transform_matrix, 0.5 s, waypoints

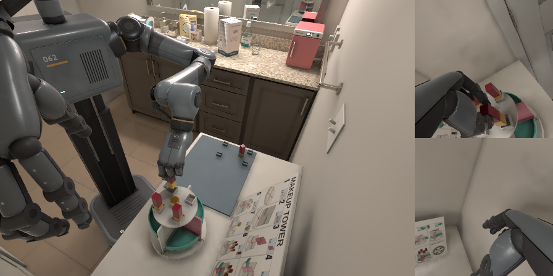R 702 -168 579, -3 23 -97, 86 -49 -14, 96, tips 17 -13 122, 29 106 123, 6 107 125, -18 107 121. L 568 32 273, 0 -1 -100, -53 84 -1, 5, tips 16 -32 123, 25 -62 125, 6 -45 64, -13 -42 57. Camera 910 -172 769, -52 52 -68, 69 72 3
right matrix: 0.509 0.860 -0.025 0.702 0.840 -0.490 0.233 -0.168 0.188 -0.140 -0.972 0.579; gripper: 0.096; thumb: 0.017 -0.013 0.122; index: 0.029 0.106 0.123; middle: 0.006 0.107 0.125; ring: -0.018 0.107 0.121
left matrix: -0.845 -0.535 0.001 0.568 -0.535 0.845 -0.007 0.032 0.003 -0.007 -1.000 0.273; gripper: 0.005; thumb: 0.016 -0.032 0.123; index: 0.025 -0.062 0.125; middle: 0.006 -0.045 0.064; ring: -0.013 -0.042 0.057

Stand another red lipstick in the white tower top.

right matrix: 0.510 0.860 -0.025 0.702 0.840 -0.491 0.233 -0.169 0.188 -0.140 -0.972 0.578
left matrix: -0.814 -0.580 0.009 0.567 -0.580 0.813 -0.038 0.032 0.015 -0.036 -0.999 0.265; gripper: 0.000; thumb: 0.018 -0.042 0.121; index: 0.024 -0.053 0.122; ring: -0.013 -0.041 0.057
